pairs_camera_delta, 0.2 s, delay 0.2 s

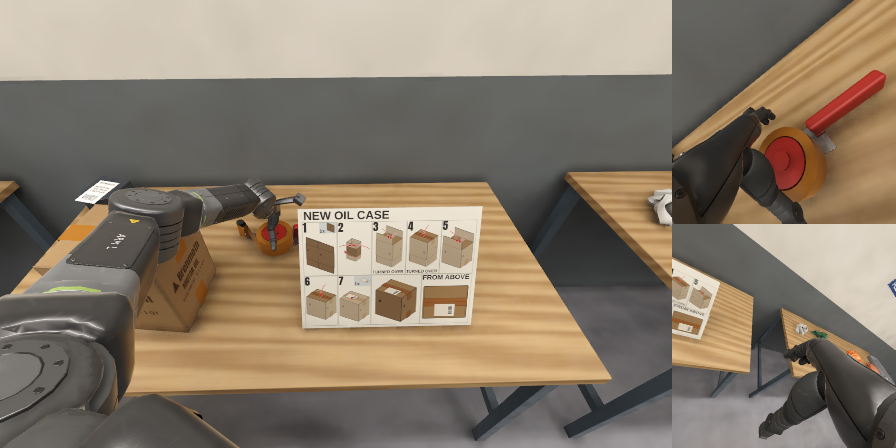R 478 159 209, 5 63 77, 40 -72 57, 96, tips 15 -12 123, 21 102 125, 4 106 125, -13 107 122, -28 105 102. L -184 27 948, 2 80 61, 11 60 -79, 96, tips 15 36 106, 22 -130 107, 4 -130 108, -13 -130 104, -30 -122 87. Base. Head 29 43. Camera 1482, 0 -72 -69

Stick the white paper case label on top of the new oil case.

R: position x=-1 y=+1 z=+0 rotation rx=+0.5 ry=+0.0 rz=-0.7 thumb thumb_x=+0 thumb_y=+0 thumb_z=-1 index index_x=+0 index_y=+3 index_z=-1 middle middle_x=+0 middle_y=+0 middle_z=+0 ring ring_x=+0 ring_y=-1 ring_z=+0 little little_x=+0 little_y=+0 little_z=+0 | L: position x=-7 y=-49 z=-57 rotation rx=+4.1 ry=+1.4 rz=+0.7 thumb thumb_x=+0 thumb_y=+0 thumb_z=+0 index index_x=+0 index_y=+0 index_z=+0 middle middle_x=+0 middle_y=+0 middle_z=+0 ring ring_x=+0 ring_y=+0 ring_z=+0 little little_x=-1 little_y=-2 little_z=-3 | base forward=+0 left=+0 turn_left=+0.0 | head pan=-0.1 tilt=+0.0
